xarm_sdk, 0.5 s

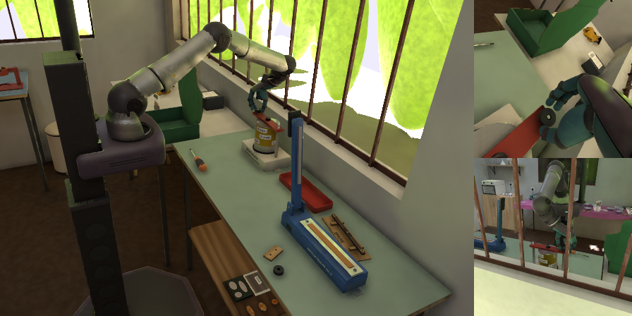R 635 209 201, 1 0 -100, -41 91 -1, 32, tips 15 23 125, 24 70 125, 6 70 125, -10 40 66, -22 39 60. Base. Camera -115 -1079 803, 40 77 -50, 90 -44 3
arm.set_servo_cartesian([635.4, 208.5, 201.4, -179.6, 0.7, -156.0])
arm.set_gripper_position(284)
arm.move_thumb(15.1, 23.0, 124.8)
arm.move_index(23.8, 69.9, 125.3)
arm.move_middle(5.8, 70.3, 125.1)
arm.move_ring(-9.5, 40.0, 65.9)
arm.move_little(-21.6, 39.5, 59.6)
base.move(0.0, 0.0, 0.0)

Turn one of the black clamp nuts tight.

arm.set_servo_cartesian([633.6, 206.4, 200.5, -179.8, 0.0, -139.6])
arm.set_gripper_position(276)
arm.move_thumb(14.8, 23.7, 124.7)
arm.move_index(23.8, 69.7, 125.3)
arm.move_middle(5.8, 70.4, 125.1)
arm.move_ring(-9.5, 40.0, 65.4)
arm.move_little(-21.5, 39.5, 59.7)
base.move(0.2, 0.1, 0.0)
